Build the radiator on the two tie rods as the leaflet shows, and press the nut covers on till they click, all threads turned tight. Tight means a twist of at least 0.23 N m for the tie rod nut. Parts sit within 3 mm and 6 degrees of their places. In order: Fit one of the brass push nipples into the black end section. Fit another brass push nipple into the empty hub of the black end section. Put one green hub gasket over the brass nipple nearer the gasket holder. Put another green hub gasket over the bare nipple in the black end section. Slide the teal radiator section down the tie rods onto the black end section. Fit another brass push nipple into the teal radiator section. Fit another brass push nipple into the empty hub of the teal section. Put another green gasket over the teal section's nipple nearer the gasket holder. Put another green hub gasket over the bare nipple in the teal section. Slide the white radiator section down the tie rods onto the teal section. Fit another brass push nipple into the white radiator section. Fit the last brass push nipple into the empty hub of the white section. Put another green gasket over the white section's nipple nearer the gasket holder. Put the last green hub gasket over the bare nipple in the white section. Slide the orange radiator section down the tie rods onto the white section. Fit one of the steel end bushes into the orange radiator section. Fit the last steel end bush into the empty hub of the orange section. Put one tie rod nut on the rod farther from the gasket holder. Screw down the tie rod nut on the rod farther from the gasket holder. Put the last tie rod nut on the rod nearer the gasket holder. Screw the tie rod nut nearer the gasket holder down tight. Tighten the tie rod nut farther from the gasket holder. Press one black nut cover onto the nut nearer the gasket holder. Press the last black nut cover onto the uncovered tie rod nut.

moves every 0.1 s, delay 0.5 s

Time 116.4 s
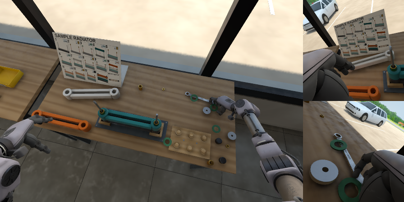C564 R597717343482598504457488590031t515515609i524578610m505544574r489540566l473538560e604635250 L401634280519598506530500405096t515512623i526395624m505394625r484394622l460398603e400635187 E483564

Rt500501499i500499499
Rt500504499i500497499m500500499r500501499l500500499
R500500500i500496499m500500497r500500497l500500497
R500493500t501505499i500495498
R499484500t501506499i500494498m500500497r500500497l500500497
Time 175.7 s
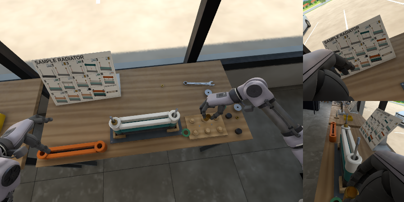C564 R559660310485591462408500538018t515528624i522561625m505561625r488543555l472540551e623619248 L401634280519598506530500405096t515512623i526395624m505394625r484394622l460398603e400635187 E483564

R472479508500508500500
R485489505500505500500
hold
hold
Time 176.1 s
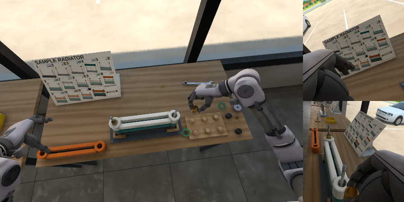C564 R544649315478591465415500553018t515528624i522561625m505561625r488543555l472540551e614627251 L401634280519598506530500405096t515512623i526395624m505394625r484394622l460398603e400635187 E483564

hold
R489500495
R479501491501500501500
R477507491
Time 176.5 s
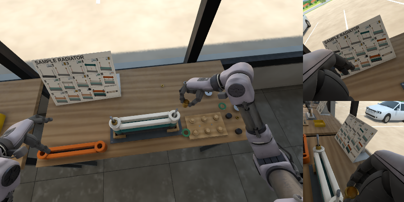C564 R534642318475591467421500561018t515528624i522561625m505561625r488543555l472540551e599635255 L401634280519598506530500405096t515512623i526395624m505394625r484394622l460398603e400635187 E483564

R485514494
R493522497
R497529499
R500538500
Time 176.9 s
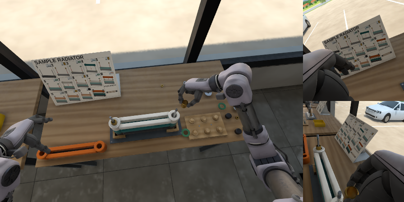C564 R531642316475591468421500561018t515528624i522561625m505561625r488543555l472540551e597637255 L401634280519598506530500405096t515512623i526395624m505394625r484394622l460398603e400635187 E483564

R500541500
R500535500
R500523500
R501514501
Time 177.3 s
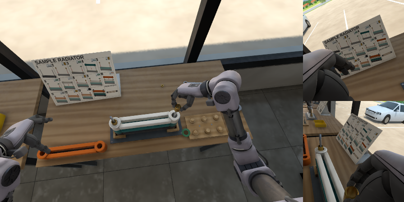C564 R526648314474591468421499561018t515528624i522561625m505561625r488543555l472540551e585644251 L401634280519598506530500405096t515512623i526395624m505394625r484394622l460398603e400635187 E483564

R501511500
R500511500
R499510500
R500507500
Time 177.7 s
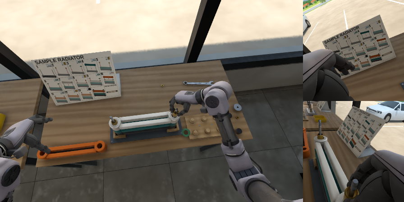C564 R525663314474591468421499561018t515528624i522561625m505561625r488543555l472540551e581647244 L401634280519598506530500405096t515512623i526395624m505394625r484394622l460398603e400635187 E483564

hold
hold
hold
R500500500t501511497i499493498m500496499
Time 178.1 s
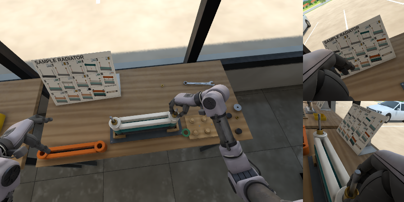C564 R526669314474591468421499561018t515528624i522561625m505561625r488543555l472540551e580648242 L401634280519598506530500405096t515512623i526395624m505394625r484394622l460398603e400635187 E483564

R500499500t500504499i500498499m500499499
Rt500499500i500501500m500501500
R500498500
R500494500i500501500m500501500
R502489502t500499500i500501500m500501500
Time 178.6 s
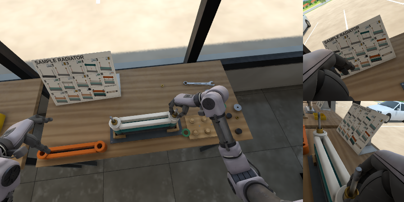C564 R525669314474591468421499561018t515528624i522561625m505561624r488543555l472540551e580648241 L401634280519598506530500405096t515512623i526395624m505394625r484394622l460398603e400635187 E483564

R507481509t500497500i500503500m500503500
R513476516t500494500i501508500m500507500r500499503l500499502
R516475521t500496500i501508500m500507500r500499505l501498505
R516481520t500499500r500499505l501498505
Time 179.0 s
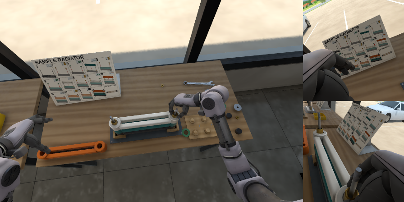C564 R525669314474591468421499561021t515526624i522562625m505563625r488543555l472540551e580648241 L401634280519598506530500405096t515512623i526395624m505394625r484394622l460398603e400635187 E483564

R509490513r500499506l500499505
R504496505m500501501r500499505l500500504
Rr500499504
hold
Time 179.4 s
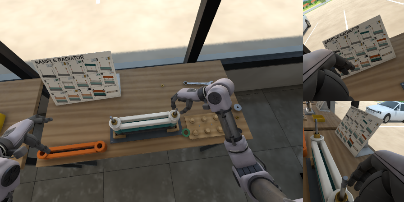C564 R529661319475591468421499561031t515522624i522568625m505568625r488542557l472539552e584646247 L401634280519598506530500405096t515512623i526395624m505394625r484394622l460398603e400635187 E483564

Rl500500501
Rr500500501
R499501500
hold
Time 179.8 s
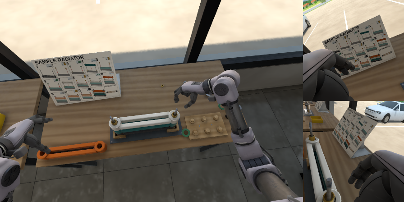C564 R532657323474591468421499561034t515522624i523571625m505571625r489541564l473538558e589642253 L401634280519598506530500405096t515512623i526395624m505394625r484394622l460398603e400635187 E483564

R499500500
hold
hold
hold
Rt500499500i500502500m500499499
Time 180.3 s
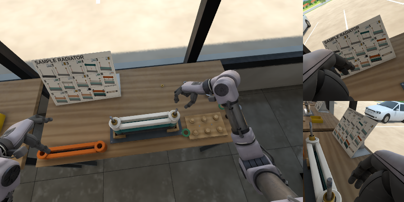C564 R532657323474591468421499561034t515522624i523571625m505571626r489540566l473538559e589642253 L401634280519598506530500405096t515512623i526395624m505394625r484394622l460398603e400635187 E483564

Rt500492501i501510502m500491495
Rt500480501i502522502m500480479
Rt500472499i502527499m500475461
Rt500475497i502522497m500486462
Rm500496477
Rm500498491
Rm500498494
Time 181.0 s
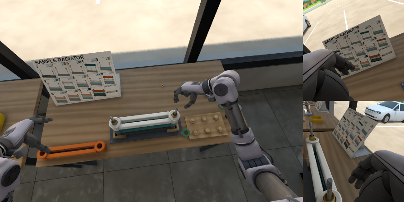C564 R532657323474591468421499561040t515517625i523579627m505565621r489540566l473538560e589642253 L401634280519598506530500405096t515512623i526395624m505394625r484394622l460398603e400635187 E483564

hold
R505504498500501499500t501509502i500497501
R514512495501504498500t500513502i499493501
R525521491502506497500t500514500i499491501
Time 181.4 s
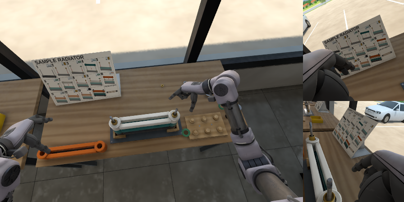C564 R532657323474591468421499561071t515489623i526605625m505545579r489540566l473538560e589642253 L401634280519598506530500405096t515512623i526395624m505394625r484394622l460398603e400635187 E483564

R532527489503508496500t500512494i499490500
R534531487504510496500t500511489i499491498
R535534485504511495500t500510486i499490494
R531536482504511495500t500504493i499490489
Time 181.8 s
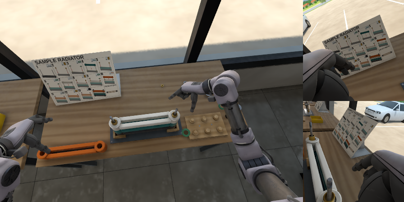C564 R533658323475591468421499561069t515490623i526605625m505543575r489540566l473538560e590642252 L401634280519598506530500405096t515512623i526395624m505394625r484394622l460398603e400635187 E483564

R522537479504511495500t500503495i499491487
R512540474504512494500i500497493
R501539471504512494500t500501499i500501500
R492538469503511494500t501504499i500497501m500500499r500500499l500500499
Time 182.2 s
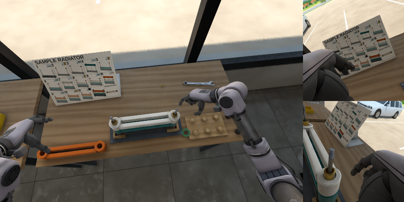C564 R545668319476594475428501570043t515509619i525591625m505543574r489540566l473538560e604638241 L401634280519598506530500405096t515512623i526395624m505394625r484394622l460398603e400635187 E483564

R486537468503511494500t500501500i500498499m500501500r500499500l500499500
R484534470503510494500t500503500i500495498m500500499r500500499l500500499
R486528475502508495500t500498500i500500497m500500501r500500501l500500501
R491519484501505497500
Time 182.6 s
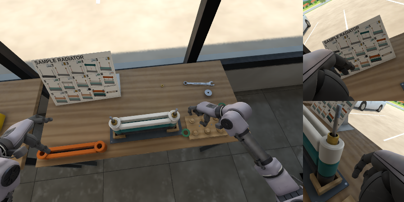C564 R555684311480597484441501581031t515515609i524579612m505543574r489540566l473538560e609637224 L401634280519598506530500405096t515512623i526395624m505394625r484394622l460398603e400635187 E483564

R496510492
hold
hold
Rr500500499
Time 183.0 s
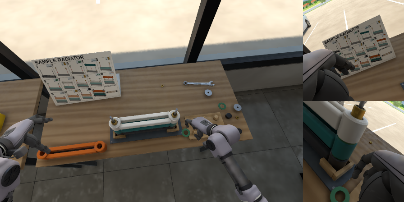C564 R550699298486599491454502589028t516517609i524577612m505544574r489540566l473537559e590645203 L401634280519598506530500405096t515512623i526395624m505394625r484394622l460398603e400635187 E483564

hold
R500500502
R500508511
R501517522
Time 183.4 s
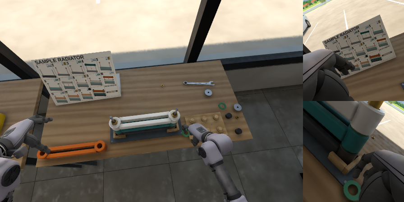C564 R548704294488599492459502591030t516516609i524577610m505543575r489540567l473537560e581647197 L401634280519598506530500405096t515512623i526395624m505394625r484394622l460398603e400635187 E483564

R501523523
R501523516
R500521506
R500516502
R500508500
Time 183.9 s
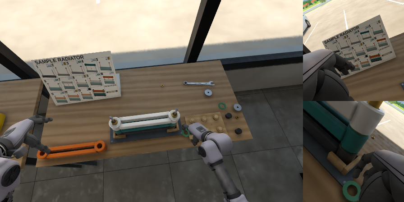C564 R548706297488599492458502591030t516515609i524577610m505543575r489540566l473537560e581648202 L401634280519598506530500405096t515512623i526395624m505394625r484394622l460398603e400635187 E483564

hold
hold
Rt500501500i500499500
Rt500504500i500495500
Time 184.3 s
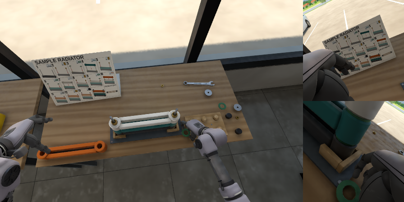C564 R548715302488599492458502591030t516515609i524577610m505543575r489540566l473537560e579650207 L401634280519598506530500405096t515512623i526395624m505394625r484394622l460398603e400635187 E483564

hold
Rt500499500i500499500
Rt500502499i500498499m500500499l500500499
Rt500503499i500497498m500500497r500500497l500500497
Ri500497499
R500494500t501505499i500495499m500500497r500500497l500500497
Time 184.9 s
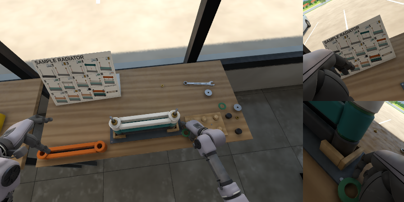C564 R548716302488599492458502591028t516516609i524576610m505543575r489540566l473537560e578650207 L401634280519598506530500405096t515512623i526395624m505394625r484394622l460398603e400635187 E483564

R500485500m500500497r500500497
R500471501t501506500i500494499m500500497l500501498
R499461502500500501500t501506499m500500497r500501498l500501498
R496453505498499503500t501507499i500493498m500500497r500501498l500501498
R494448508496498505500t501508498i500492497m500500497r500501498l500501498
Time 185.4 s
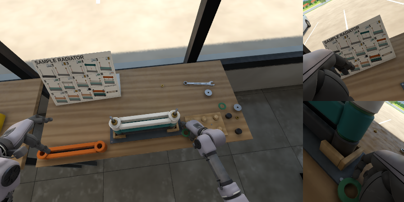C564 R548716302488599492458502591027t515517608i523575609m505544572r489540563l473538557e578650207 L401634280519598506530500405096t515512623i526395624m505394625r484394622l460398603e400635187 E483564

R492444512496498506500
R491444512495497507500m500500497r500501498l500501498
R490445512495497507500
R490446514495497507500
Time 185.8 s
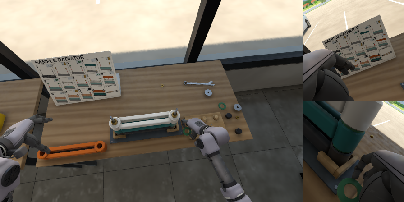C564 R548706303487599492458502591027t515517609i523575610m505544569r489540560l473538555e581649206 L401634280519598506530500405096t515512623i526395624m505394625r484394622l460398603e400635187 E483564

R489446515495497507500m500501499r500501498l500501499
R489448515495497507500
R489455514495498506500
R490463512496498505500
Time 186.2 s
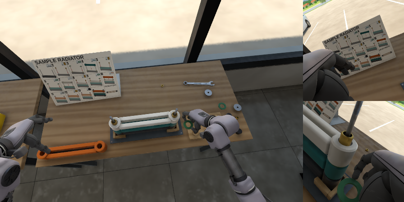C564 R545683306480597487456503590027t515517609i523575610m505544565r488542558l472539553e590647215 L401634280519598506530500405096t515512623i526395624m505394625r484394622l460398603e400635187 E483564

R494478507
R498491502499500502500
R500499500
hold
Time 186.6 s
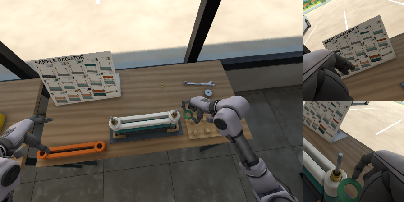C564 R540659312471593478451505587027t515517609i523575610m505545563r488543556l472541551e600642235 L401634280519598506530500405096t515512623i526395624m505394625r484394622l460398603e400635187 E483564

hold
hold
R487500499
R475501499
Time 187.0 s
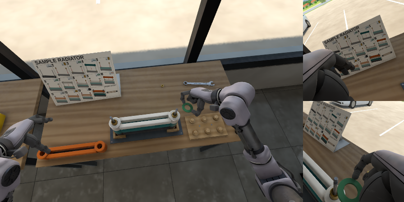C564 R537650315468591475450506586027t515517609i523575610m505545563r488543555l472541551e601640240 L401634280519598506530500405096t515512623i526395624m505394625r484394622l460398603e400635187 E483564

R469504499
R475509499
R487517499
R495526499
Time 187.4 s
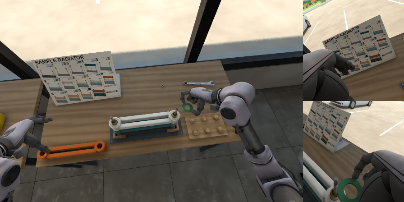C564 R537651315467591475450506587027t515517609i523575610m505545563r488543555l472541551e601640240 L401634280519598506530500405096t515512623i526395624m505394625r484394622l460398603e400635187 E483564

R499534499
R499537499
R499529499
R500516500
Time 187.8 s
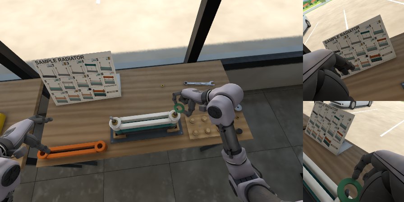C564 R527652314467591475450506587027t515517609i523575610m505545563r488543555l472541551e578649239 L401634280519598506530500405096t515512623i526395624m505394625r484394622l460398603e400635187 E483564

R501507501
R501504501
R501504501
R501506501t501507499i500493499
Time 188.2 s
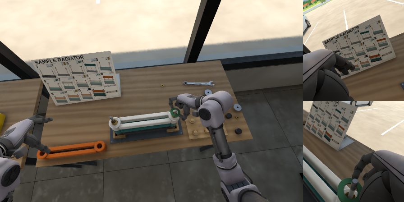C564 R525667314467591475450506586027t515517609i523575610m505545563r488543555l472541551e573652232 L401634280519598506530500405096t515512623i526395624m505394625r484394622l460398603e400635187 E483564

R500509501t500505500i500497500
R500511500t500505500i500497501
R500511499t500503500i500501502m500500501r500500501l500499501
R500507498t500503500i500499502m500500502r500499502
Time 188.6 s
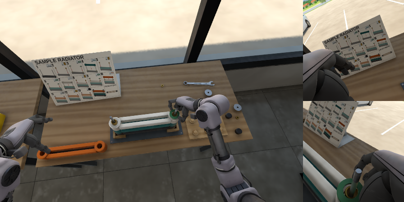C564 R526670314467591475450506587024t515519608i523572609m505545563r488543555l472541551e573652231 L401634280519598506530500405096t515512623i526395624m505394625r484394622l460398603e400635187 E483564

Rt500503500i500499502r500499502l500499502
Rt500504499i500498501l500500501
R501502498t501505499i500497501
R501498498i500496500m500500499r500501499l500500499
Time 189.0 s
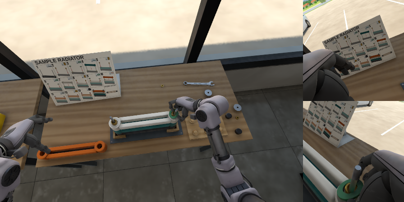C564 R526672315467591476450505586015t516524608i523565607m505545563r488543555l472541551e573652230 L401634280519598506530500405096t515512623i526395624m505394625r484394622l460398603e400635187 E483564

R501492499t501505498i500495500m500500498
R500488500t500505498i499494499l500500499
R500486501r500500499
R500491500t501505499l500501499
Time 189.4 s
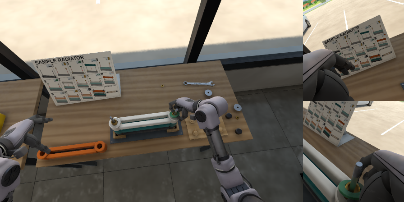C564 R526673315467591476450505587011t516528608i522563607m505545565r488542557l472540553e573652230 L401634280519598506530500405096t515512623i526395624m505394625r484394622l460398603e400635187 E483564

hold
Rt502506498
hold
Rt501507498i499493497
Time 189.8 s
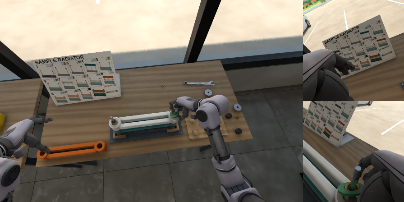C564 R526670314467591475450506587010t515529608i522563609m505545563r488543556l472540552e573652231 L401634280519598506530500405096t515512623i526395624m505394625r484394622l460398603e400635187 E483564

R500502500
R500504500
R500506500
R500507500t502505499i500495498
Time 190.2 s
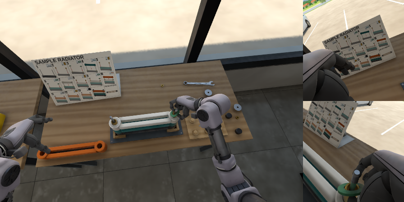C564 R526668314467591475450506587010t515529608i522563609m505545563r488543556l472541551e573651232 L401634280519598506530500405096t515512623i526395624m505394625r484394622l460398603e400635187 E483564

R500505500t501502499i500498499
R500503500t500500499i500501500
Rt500499500
Rt500499500i500501500
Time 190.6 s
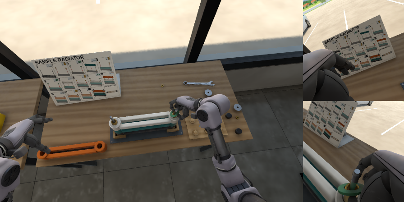C564 R526669314467591475450506587010t515529608i522562609m505545563r488543556l472541551e573651232 L401634280519598506530500405096t515512623i526395624m505394625r484394622l460398603e400635187 E483564

Rt500499500
Rt500497500i500503500
Rt500494500i500507500m500499505r500498504l500498503
Rt500491501i501510500m500500506r500497506l500499504
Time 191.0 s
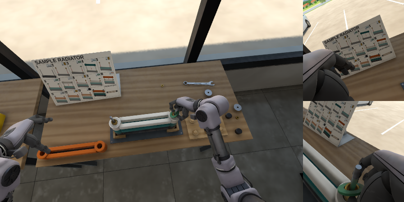C564 R526672314467591475450506587011t515528608i522564609m505545563r488543556l472541551e573652231 L401634280519598506530500405096t515512623i526395624m505394625r484394622l460398603e400635187 E483564

R501500500t501491500i501510500m500500506r500498507l500499504
Rm500500506r500499506l500499505
Rm500499505r500500504
Rl500499503
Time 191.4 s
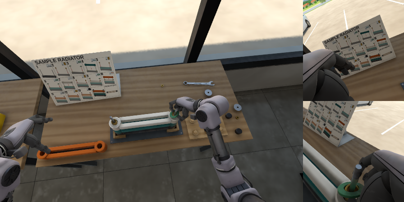C564 R526671314467591475450506587017t515524608i523567609m505544564r488542557l472540552e573652231 L401634280519598506530500405096t515512623i526395624m505394625r484394622l460398603e400635187 E483564

hold
hold
R500493499l500500501
R500487500t500502500i500499500
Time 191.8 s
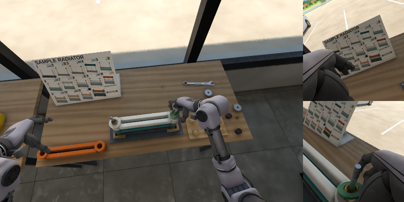C564 R526671314467591475450506587030t516516608i524577609m505544572r489540564l473538557e573652231 L401634280519598506530500405096t515512623i526395624m505394625r484394622l460398603e400635187 E483564

R500486502t500505500i500495500
R500489503
R499494504i500499500
R499498505t500503500i500499500l500500499
R499501505t499500500l500499500
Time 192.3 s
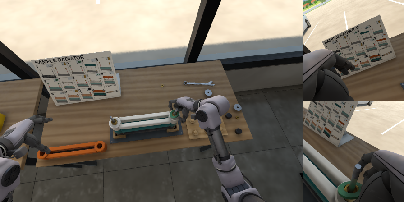C564 R526671314467591475450506587030t516515608i524577609m505543574r489540566l473538559e573651231 L401634280519598506530500405096t515512623i526395624m505394625r484394622l460398603e400635187 E483564

R499503504t500499500i500499500
R499504502t500502499i500497499m500500499r500500499l500500499
R499505500t500501500i500499500m500500501r500500501l500501500
R500505500t500503500i500497500m500500499r500500499l500501499
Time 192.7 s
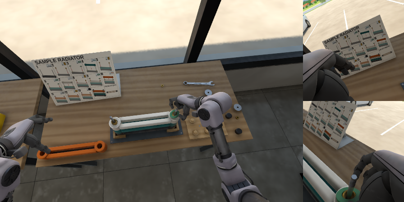C564 R526666315467591475450506587023t516520608i523573609m505543574r489540566l473538560e574651234 L401634280519598506530500405096t515512623i526395624m505394625r484394622l460398603e400635187 E483564

R501506500t500500501i500501501m500500501r500500501l500500501
R501505500
R501505499t500499500
R501505498
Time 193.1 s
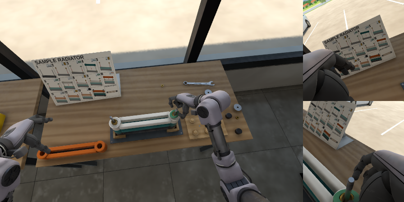C564 R526667317467591475450506587022t515521608i523572609m505543574r489540565l473537559e573651235 L401634280519598506530500405096t515512623i526395624m505394625r484394622l460398603e400635187 E483564

R502506498
hold
hold
hold
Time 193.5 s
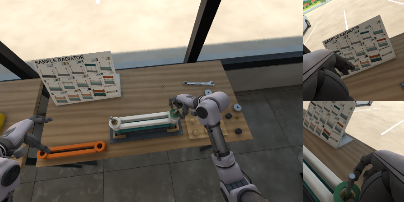C564 R526669317467591475450506587020t515522609i523571610m505543574r489540566l473538560e573651234 L401634280519598506530500405096t515512623i526395624m505394625r484394622l460398603e400635187 E483564

R500501500t500498500i500501500
Rt500494500i501505500
R501502499t500492500i501506500
R501502498t500496500
